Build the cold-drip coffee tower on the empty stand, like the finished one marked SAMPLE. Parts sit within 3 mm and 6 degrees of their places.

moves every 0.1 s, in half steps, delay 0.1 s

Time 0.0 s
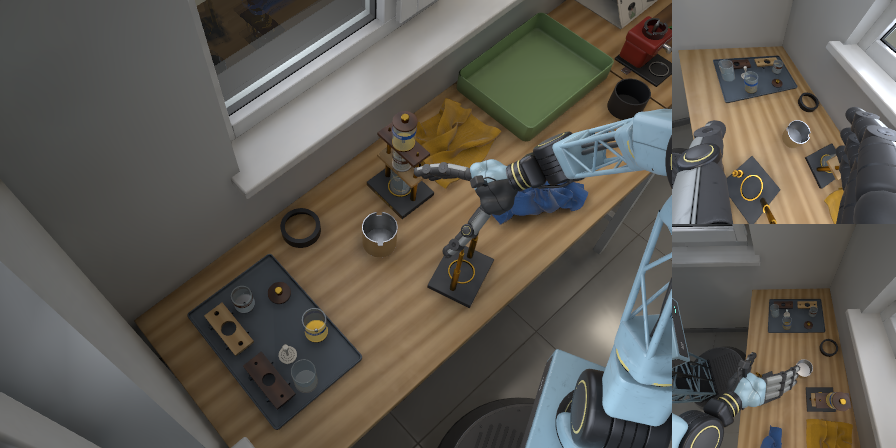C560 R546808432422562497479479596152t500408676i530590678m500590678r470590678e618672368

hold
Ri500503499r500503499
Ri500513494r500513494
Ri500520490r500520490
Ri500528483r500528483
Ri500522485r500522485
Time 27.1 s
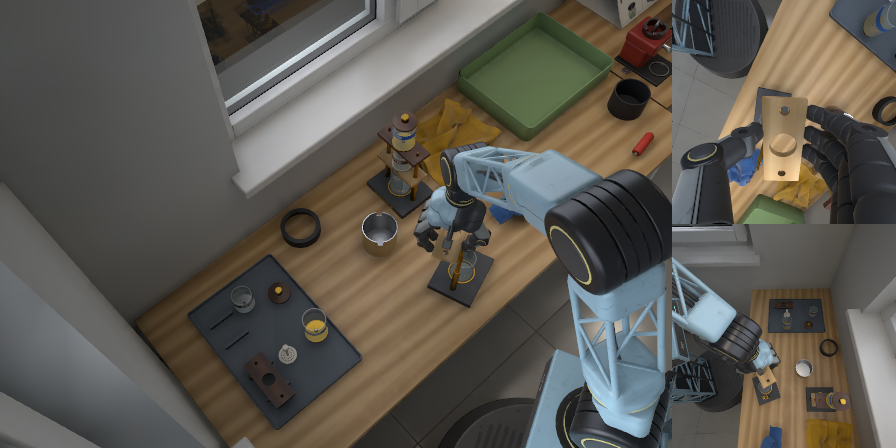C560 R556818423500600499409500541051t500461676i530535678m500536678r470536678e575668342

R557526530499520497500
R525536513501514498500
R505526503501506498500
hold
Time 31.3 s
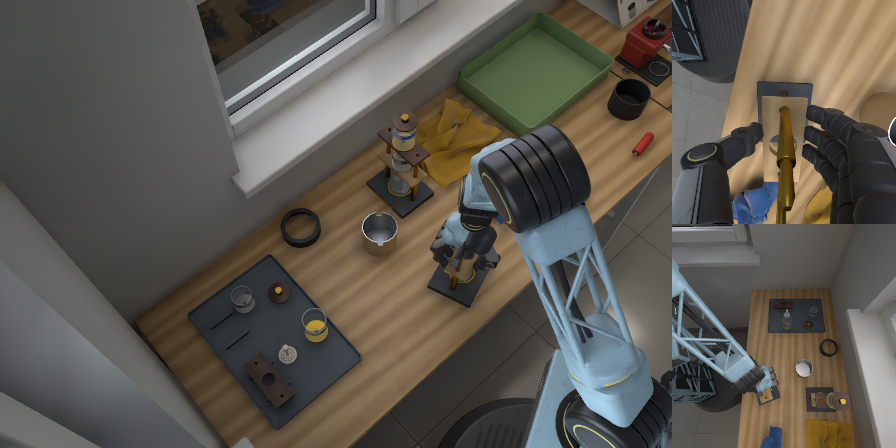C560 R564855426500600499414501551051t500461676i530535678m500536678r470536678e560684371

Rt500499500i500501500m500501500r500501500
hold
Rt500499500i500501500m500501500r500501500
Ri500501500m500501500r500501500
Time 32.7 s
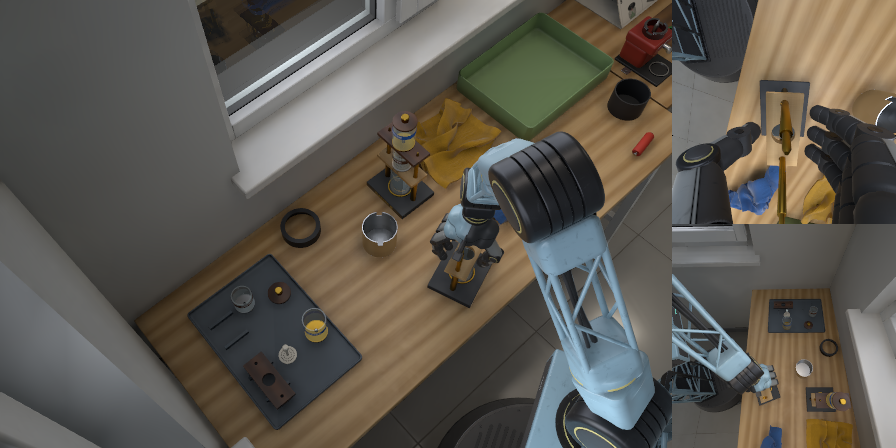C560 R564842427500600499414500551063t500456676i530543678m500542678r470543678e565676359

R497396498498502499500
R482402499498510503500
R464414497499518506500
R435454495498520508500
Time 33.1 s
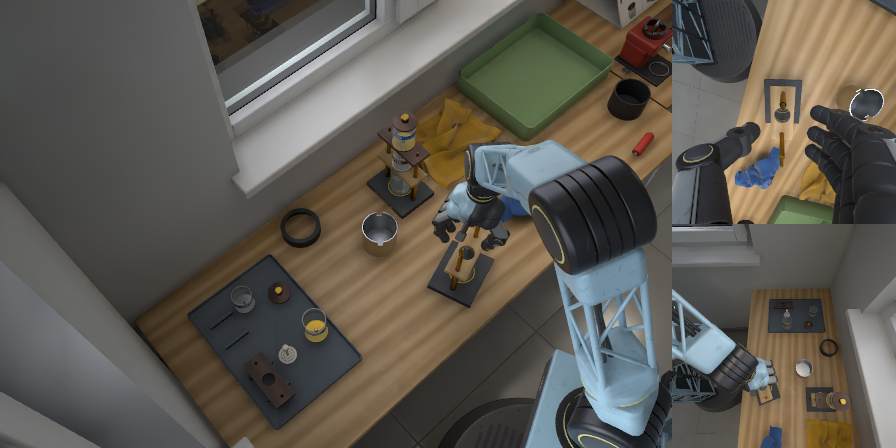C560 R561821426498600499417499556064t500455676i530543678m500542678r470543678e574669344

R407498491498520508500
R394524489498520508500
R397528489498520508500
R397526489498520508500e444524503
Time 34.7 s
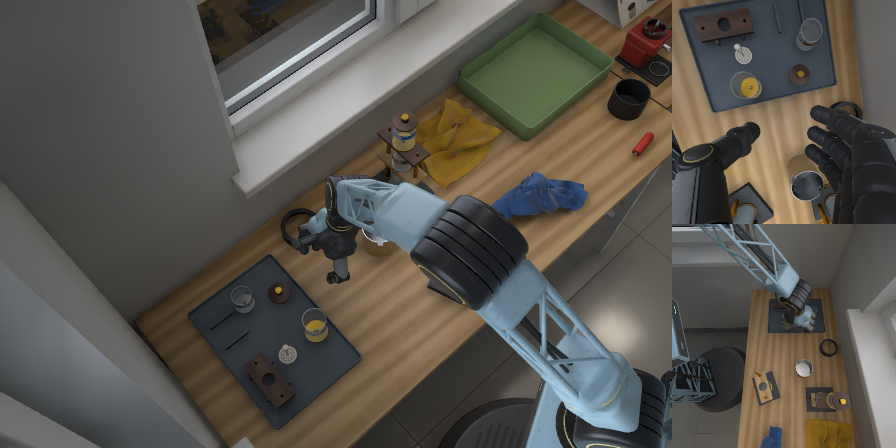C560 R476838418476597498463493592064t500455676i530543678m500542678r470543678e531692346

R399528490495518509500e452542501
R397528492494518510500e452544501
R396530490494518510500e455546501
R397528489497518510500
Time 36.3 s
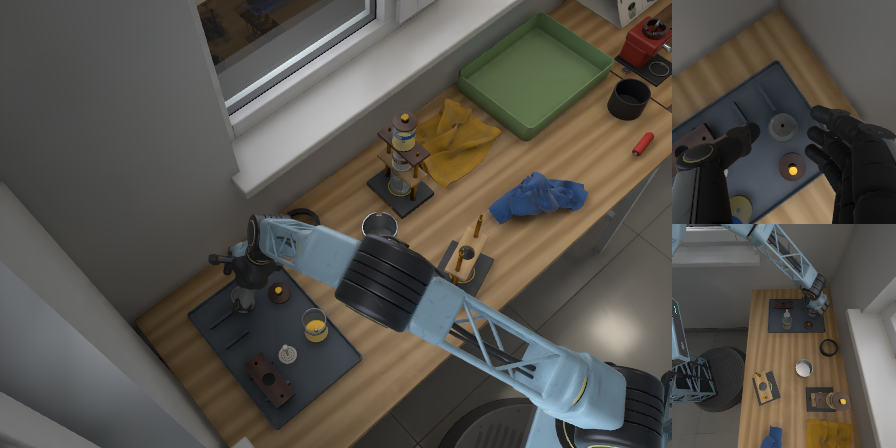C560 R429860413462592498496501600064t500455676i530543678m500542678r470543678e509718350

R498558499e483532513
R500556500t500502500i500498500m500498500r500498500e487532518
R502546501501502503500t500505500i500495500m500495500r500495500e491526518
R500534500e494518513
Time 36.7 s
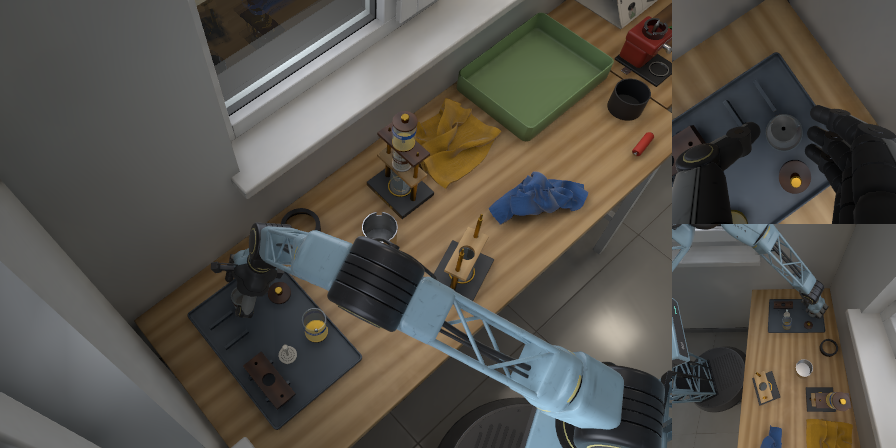C560 R428872413462592498496501600063t500456676i530542678m500542678r470542678e506725353

R500516500500500500500t500505500i500495500m500495500r500495500e496508507
Rt500505500i500495500m500495500r500495500
Rt500505500i500495500m500495500r500495500
Rt500505500i500495500m500495500r500495500
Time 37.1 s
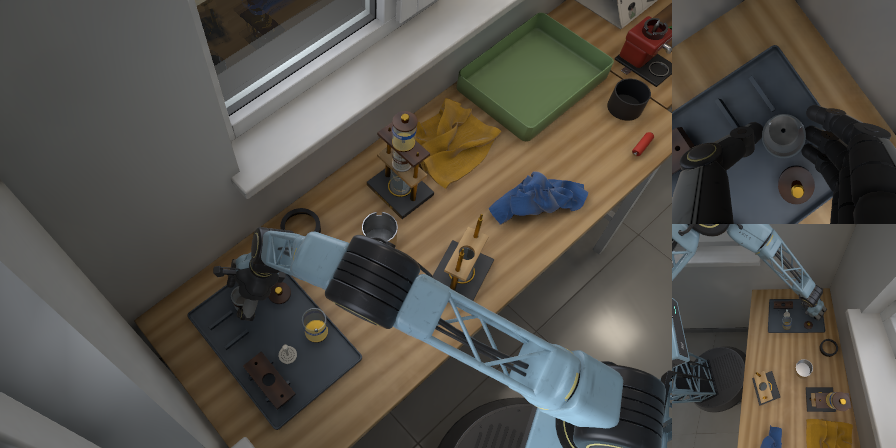C560 R428875413461592498496501600050t500462676i530535678m500535678r470535678e505726354

Rt500501500i500495500m500500501r500495500
Ri500495500m500501500r500495500
Ri500495500r500495500
Ri500495500r500495500
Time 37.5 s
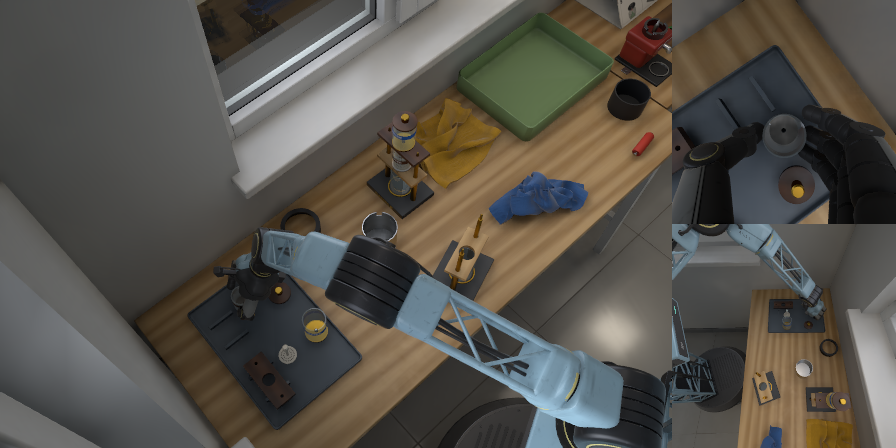C560 R428875413461592498496501600050t500463676i530530678m500536678r470530678e506726354

Ri500495500r500495500
Ri500495500r500495500
Ri500495500r500495500
Ri500495500r500495500
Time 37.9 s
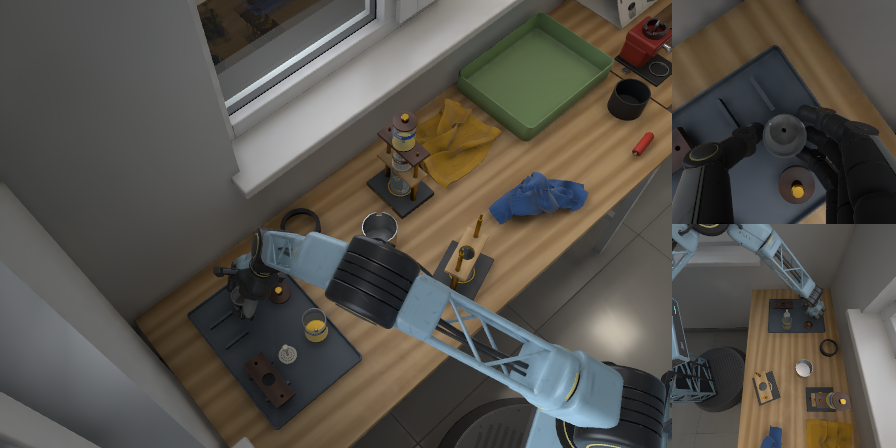C560 R428875413461592498496501600050t500463676i530525678m500536678r470525678e506726354

Ri500495500r500499500
Ri500495500
Ri500495500r500501500
Ri500499500r500499500
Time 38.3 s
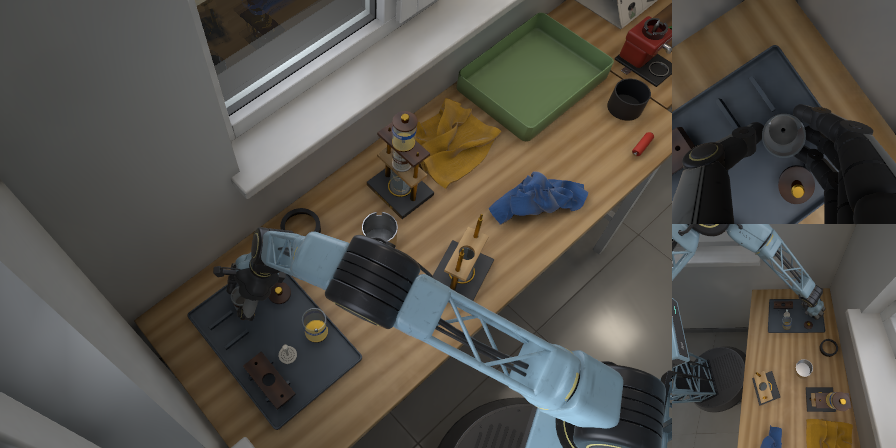C560 R428875413461592498496501600050t500462676i530520678m500536678r470523678e505726354

Rt500506499i500498499m500497500r500496499
Rt500510498i500497498m500495499r500495498
Rt500506499i500498499m500497500r500497499
Rt500506498i500497499m500498499r500497499
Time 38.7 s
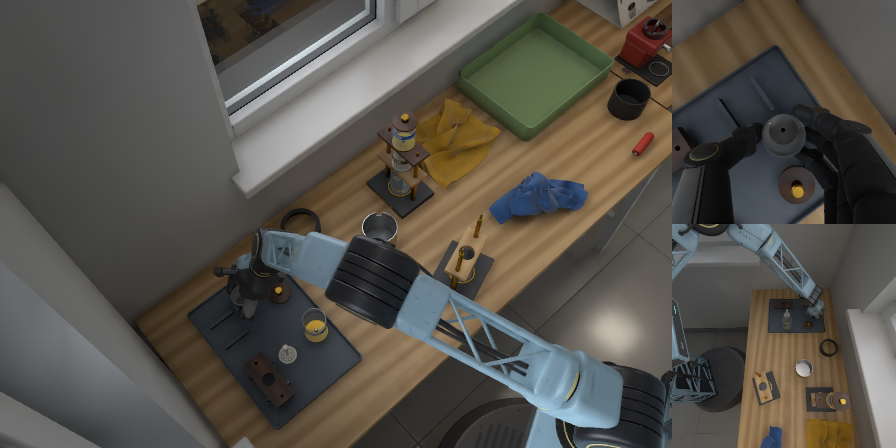C560 R428875413461592498496501600048t500464676i530519678m500535678r470522678e505726354

Rt500507498i500496499m500497499r500496499
Rt500508498
Rt500509498i500495498m500496499
Rr500495499
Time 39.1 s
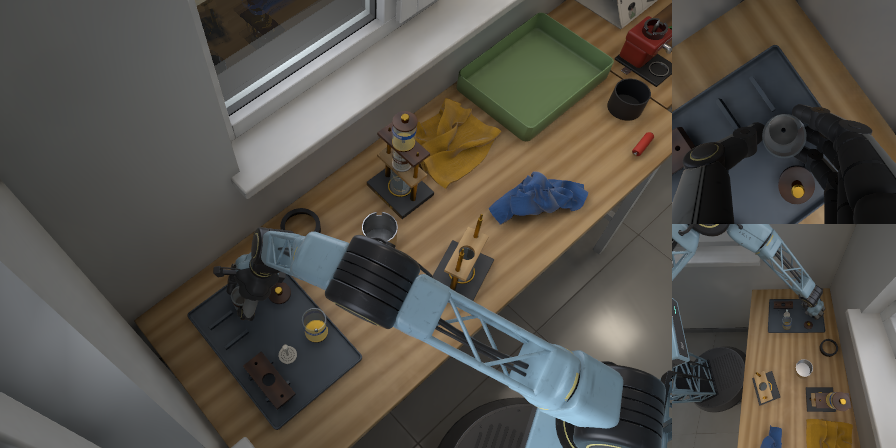C560 R428875413461592498496501600047t500464676i530519678m500535678r470522678e505726354

R500496500
R500478500m500496499
R503456499t500510498
R515428502500494500500m500495500
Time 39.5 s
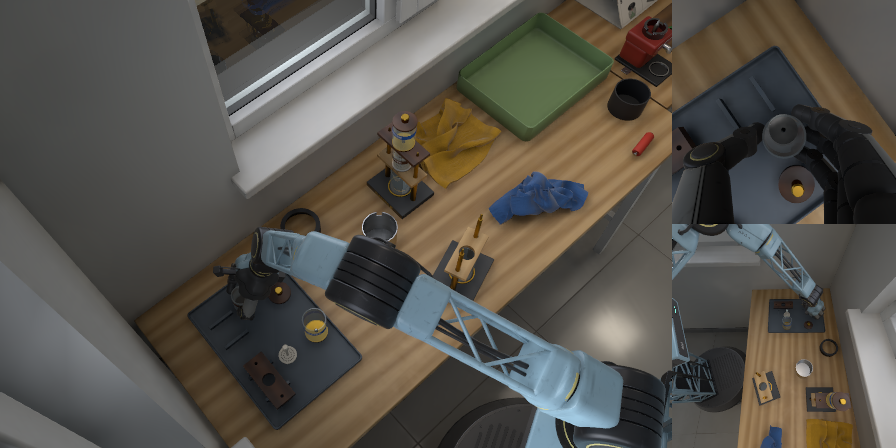C560 R428872413461592498496501600047t500464676i530518678m500534678r470522678e507723352

R532412505500486500500t500511497m500495499r500494498
R561422511500484500500t500512497i500494498m500494499e547436500
R585444514500482500500t500511497
R597458514498482499500
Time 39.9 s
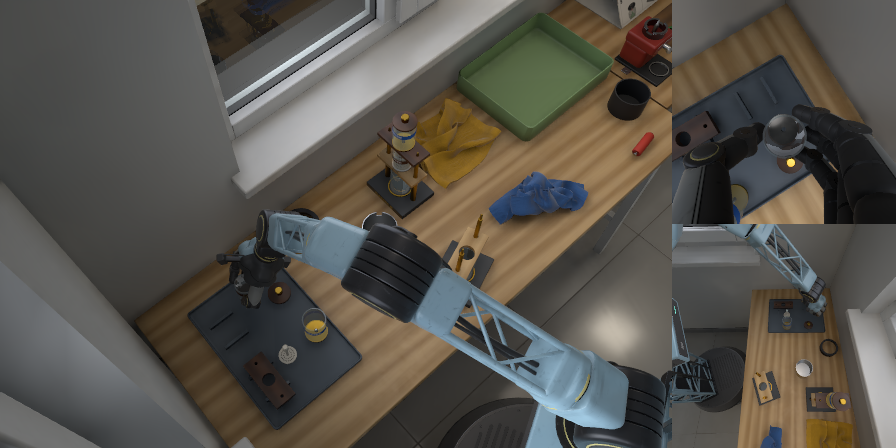C560 R438856414461592495487500599047t500465676i530519678m500535678r470522678e517709353

R603462516498484499500
R606466515498484499500
R606466515499484497500
R605466517499484497500e551460512
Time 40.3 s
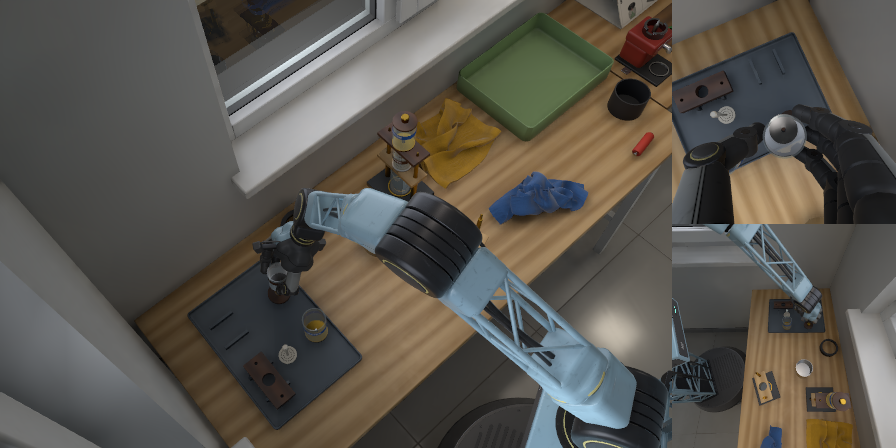C560 R459848417462592490475500597047t500465675i530519678m500535678r470522678e530698358

R603464516498484499500e550462510
R603466516498484499500
R605466517498484499500
R606466515499484497500
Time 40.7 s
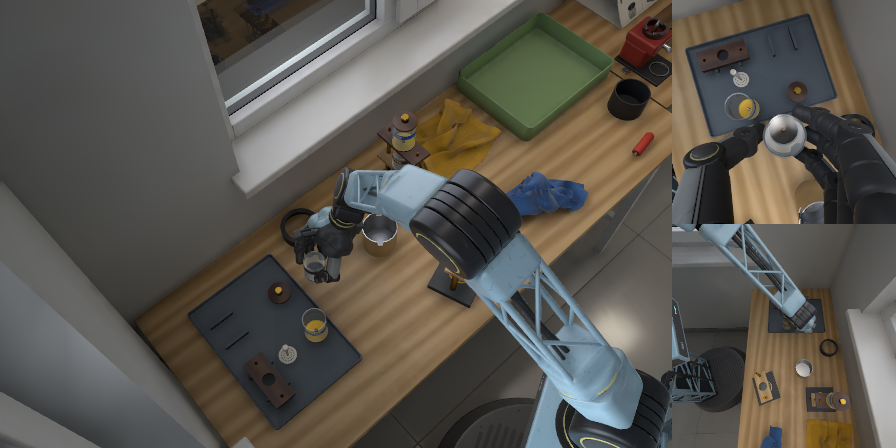C560 R484840420464592485463500593047t500465675i530519678m500535678r470522678e542690360

R606466515499484497500
R605466517498484499500
R605466517498482499500
R603464516498482499500e544478501
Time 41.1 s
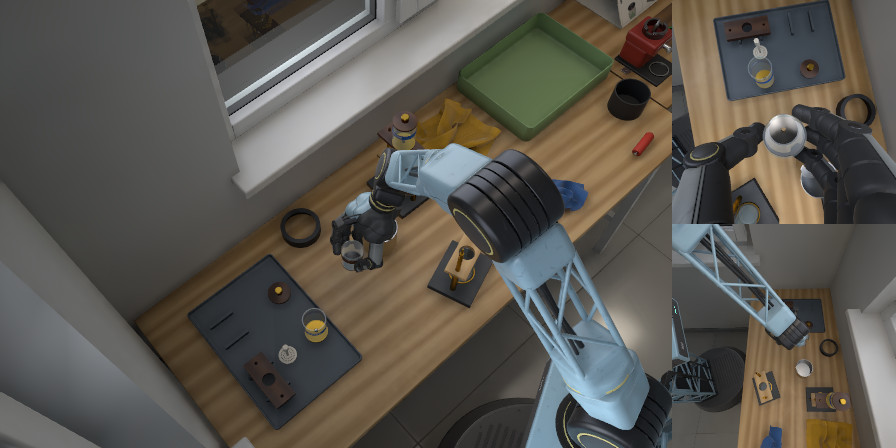C560 R506833423466592481452501588047t500465675i530519678m500535678r470522678e554683362

R603464516499484497500
R603466516499484497500
R605466517500484500500
R605466517500484500500
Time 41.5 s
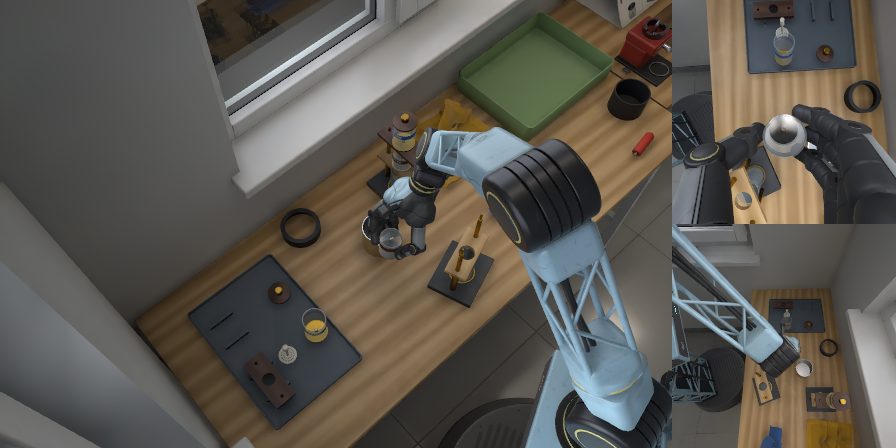C560 R528825426468592477442500582047t500465675i530519678m500535678r470522678e564678362

R605466517499484497500
R605466517499484497500
R603466516498484499500
R606470515498482499500
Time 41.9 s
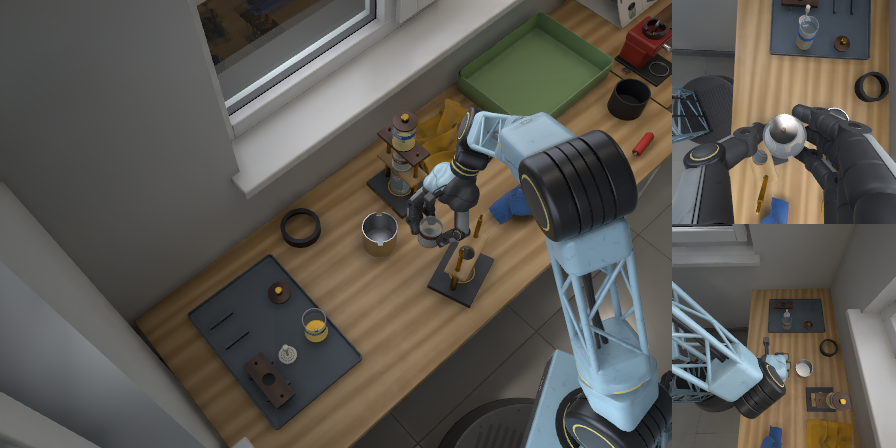C560 R550818429471592473433500574047t500465675i530519678m500535678r470522678e574675363

R601484515499482497500e520498517
R573528511499482497500e496516537
R541574509499486497500
R516600505498492499500
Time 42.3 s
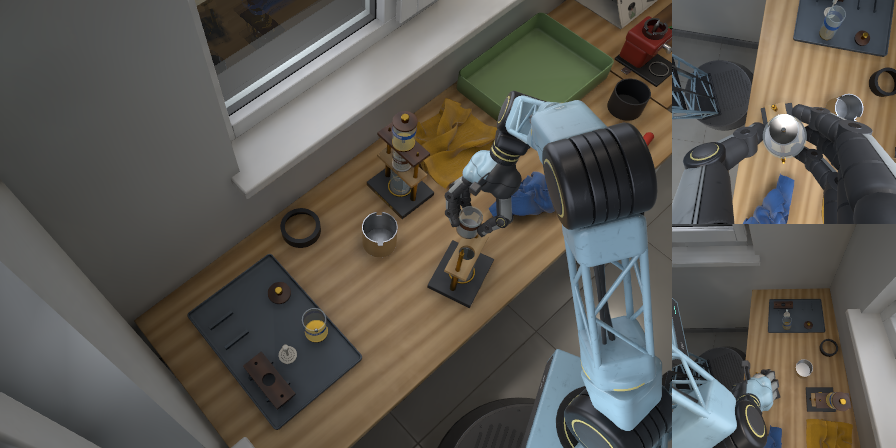C560 R566823431475592470425501566047t500465675i530519678m500535678r470521678e575678370

R506598501500496500500
R503578499
R500552500
R500526500
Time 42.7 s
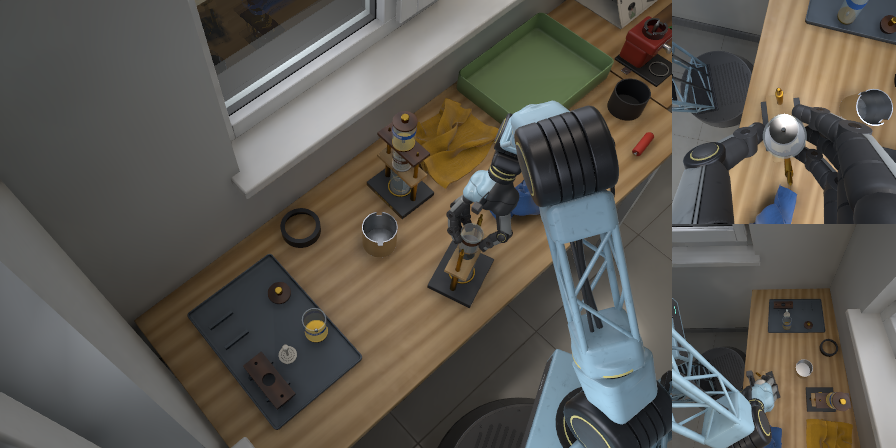C560 R567840432475592469423501564047t500465675i530519678m500535678r470521678e571686382

hold
hold
hold
hold
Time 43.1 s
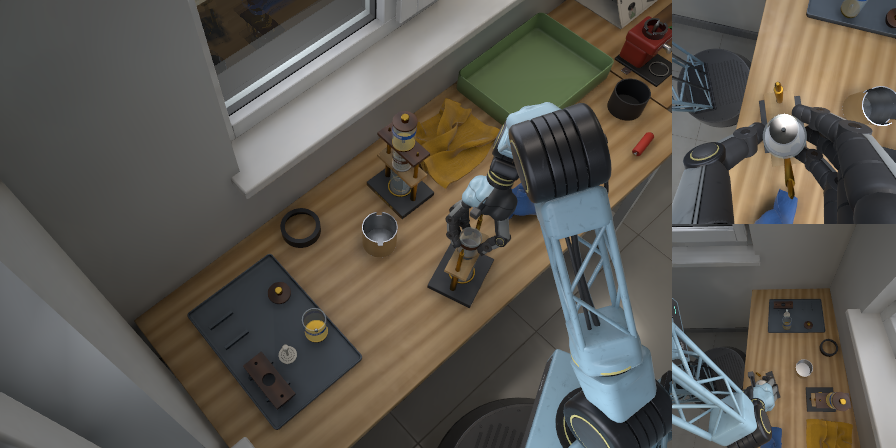C560 R567841432475592469423501564047t500465675i530519678m500535678r470521678e570686382

R501500498503500499500
R500502496507500497500
R499506495507500497500
R499508497
R500510500
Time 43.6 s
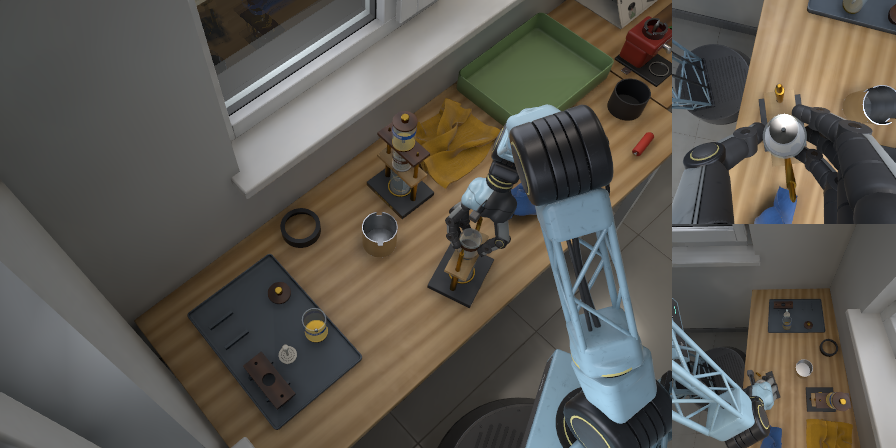C560 R567842431476593472423500564047t500465675i530519678m500535678r470521678e570686381

R500510500
R500512500
R500512500
R500510500
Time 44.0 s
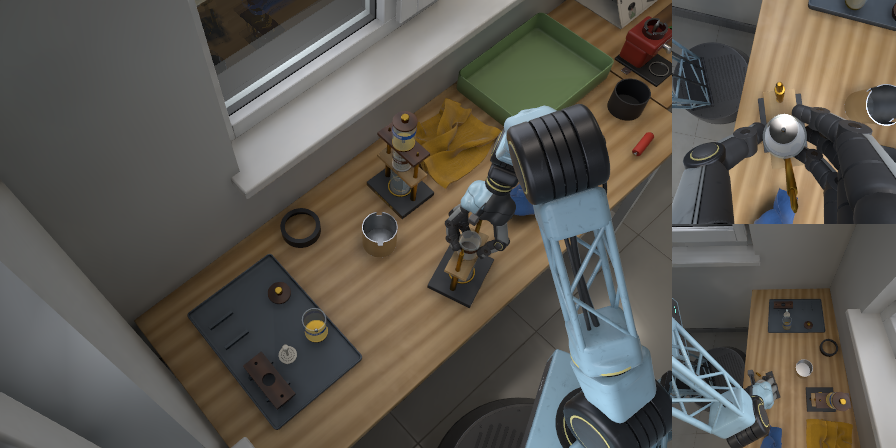C560 R567845431476593472423500564047t500465675i530519678m500535678r470521678e570687383

R498506499e493504500
Re492502498
hold
hold
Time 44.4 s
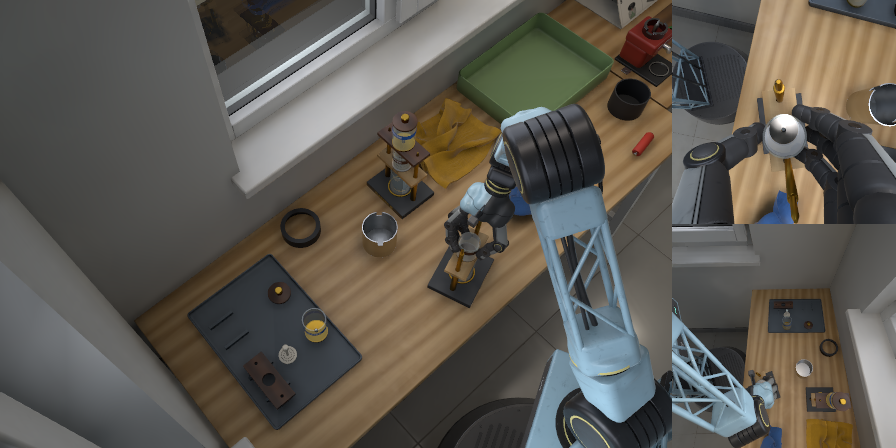C560 R566846431476593472423500564047t500465675i530519678m500535678r470521678e568688383

Rt500509498i500496499r500495499
Rt500504499i500498499m500498499r500498499
Rt500499500i500501500m500501500r500501500
hold
Rt500499500i500501500m500501500r500501500
Rt500499500i500501500m500501500r500501500
Rt500498500i500503500m500503500r500503500
Rt500494500i500508500m500506500r500508500
Rt500493500i500515500m500506500r500514500
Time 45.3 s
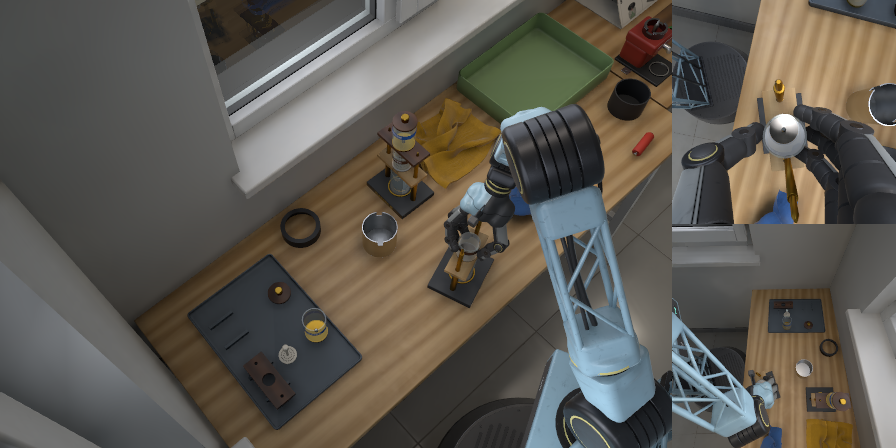C560 R567846431476593472423500564052t500462676i530522678m500538678r470524678e569688383

Rt500495500i500515500m500504500r500513500
Rt500498500i500511500m500501500
Rt500501500m500499500
Rt500499500i500504500m500499500r500503500
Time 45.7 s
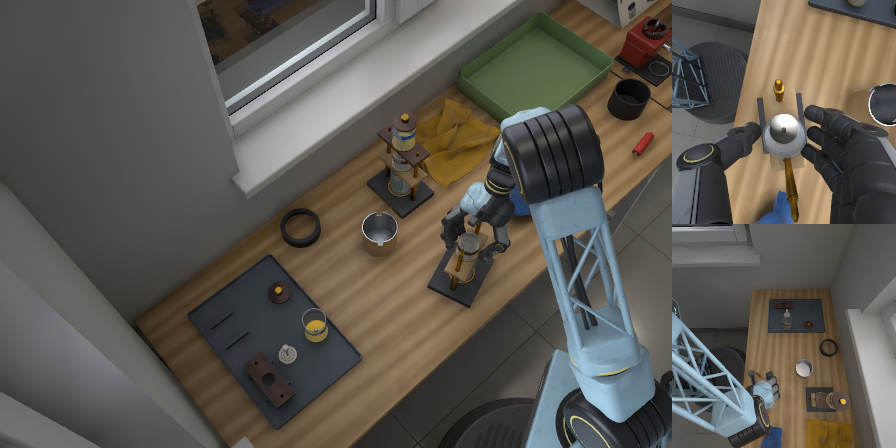C560 R567846431476593472423500564062t500457676i530537678m500542678r470538678e569688383

R500480500t500500501
R500456500t500501500i500499500m500499500r500499500
R500426500t500505500i500495500m500496500r500495500
R498408499t500508500i500491500m500492500r500491500
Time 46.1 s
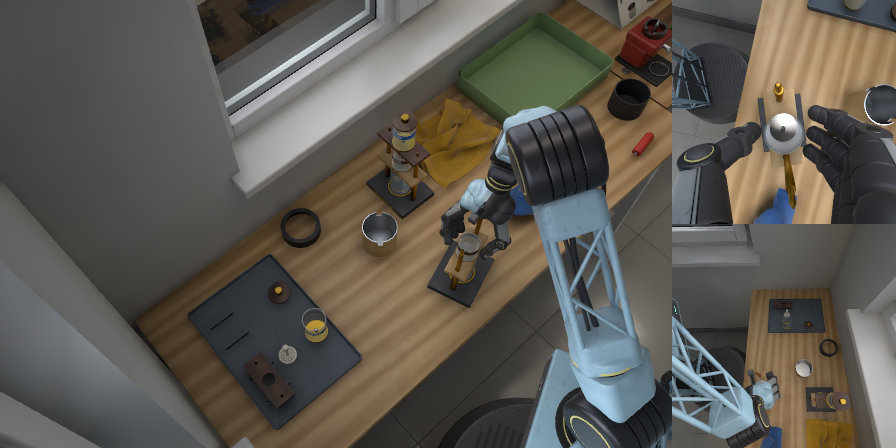C560 R567840431476593473424500564060t500457676i530539678m500541678r470539678e571683377

R486400492504498498500t500511500i500489500m500490500r500489500
R472404485506498494500t500512500i500489500m500488500r500489500
R444432473506496494500t500510500i500495500m500489500r500495500
R421470464506496494500t500505500i500496500m500495500r500496500
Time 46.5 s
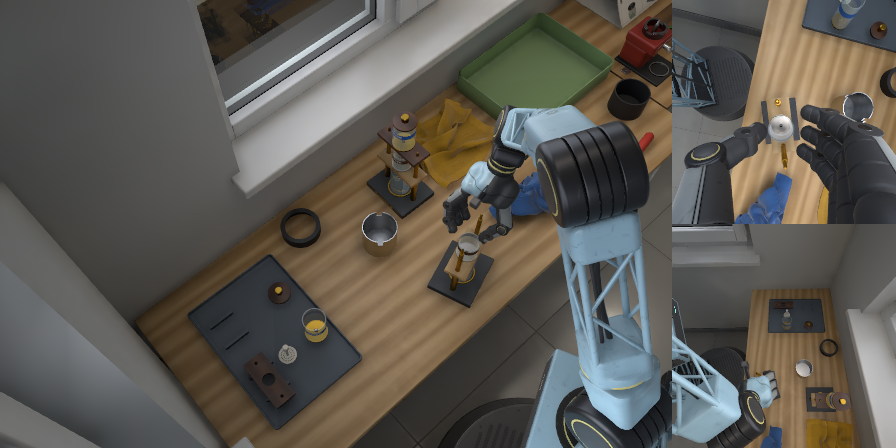C560 R563819429479595476423499564038t500468676i530527678m500530678r470527678e576673360

R409504457506496494500t500501500i500499500m500499500r500499500e476490455
R406522454508496495500t500504499i500497500m500499500r500497500e466500468
R406530455507498497500t500502500i500499500m500498500r500499500
R408532456505498496500t500504499i500499500r500498500
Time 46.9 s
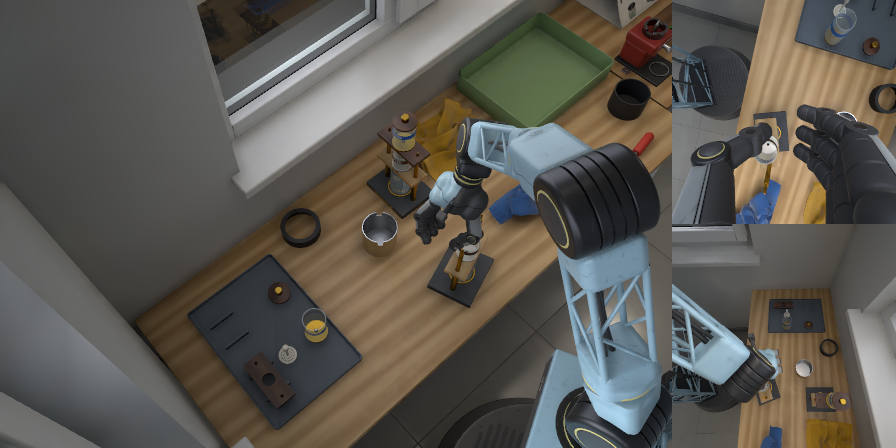C560 R543820420484597480421499561030t500473676i530524678m500526678r470525678e570672352

R408532456505498496500t500500501m500499500r500499500
R407532457507496497500r500499500
R408530456507496497500t500499500r500501500
R408530456507498497500r500501500
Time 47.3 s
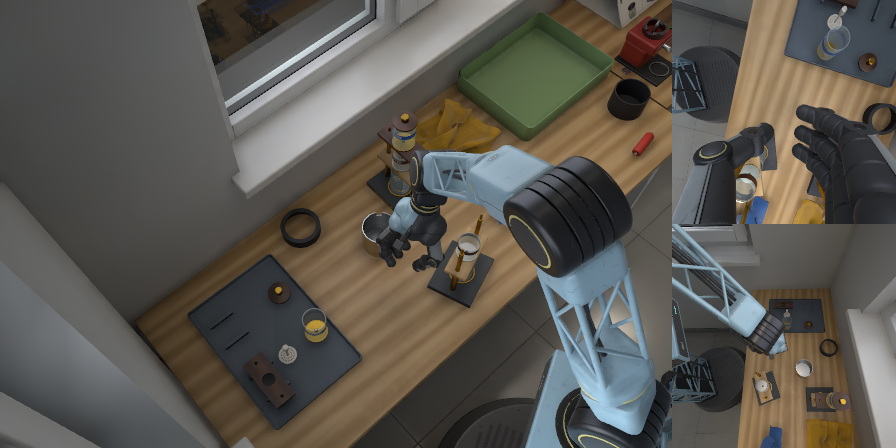C560 R524828411488598484420500560028t500474676i530524678m500524678r470523678e560675349

R408532456507498497500
R408532456507498497500e440522475
R407530457507498497500e439526473
R408532456507496497500e440528471
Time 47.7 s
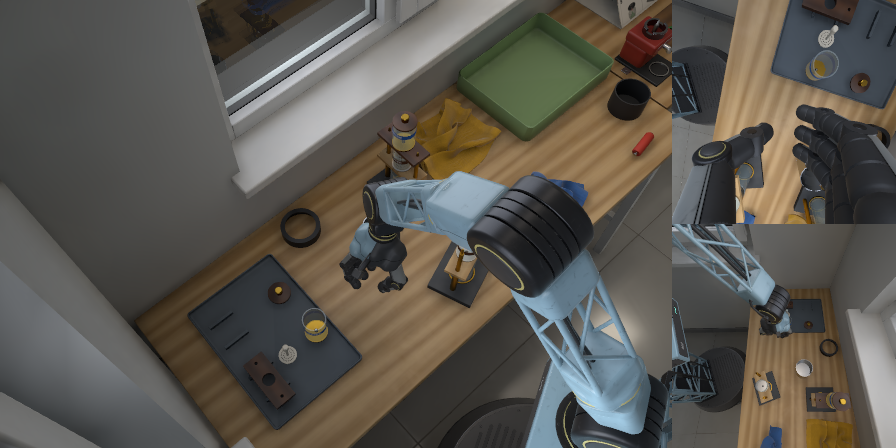C560 R504834402491599488419500558028t500473675i530524678m500524678r470524678e548680343

R408532456507496497500
R408530456504498498500
R408530456504498498500
R409532457507498497500
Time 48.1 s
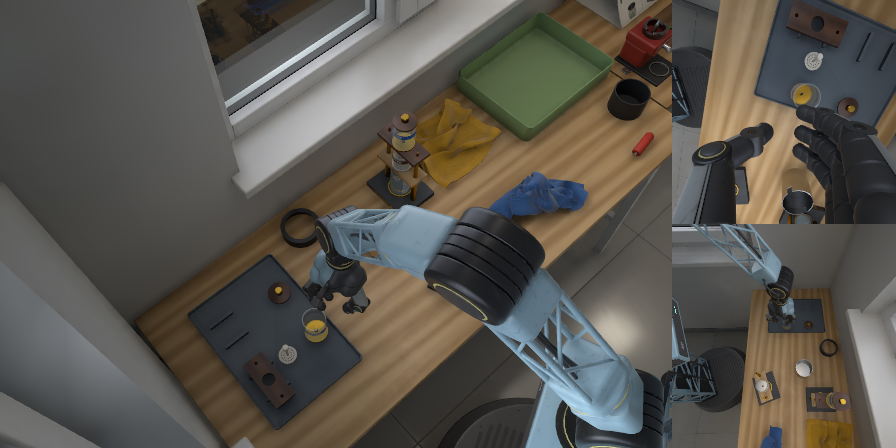C560 R484841392495600492418500557028t500473675i530524678m500524678r470524678e535687337

R408532456507496497500
R408532456507496497500
R416542461507498497500e436552459
R429554466507498497500
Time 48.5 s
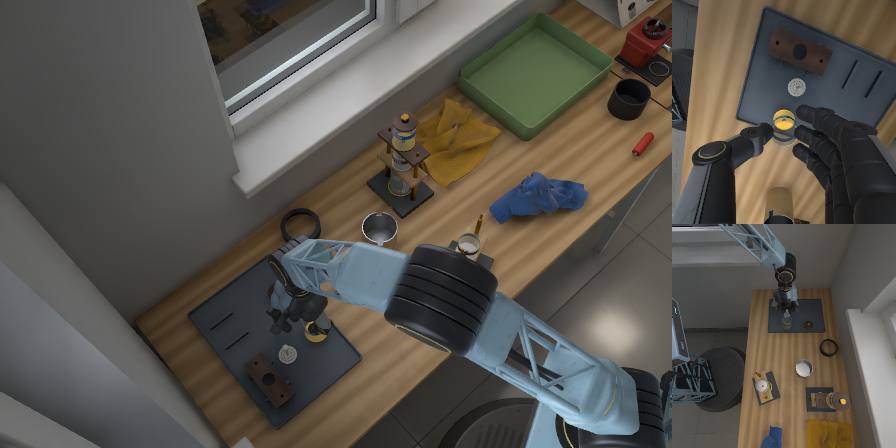C560 R464848383498600496416501555028t500473675i530524678m500524678r470524678e521697328

R452556478505498496500
R479548492504498498500
R497528498
hold
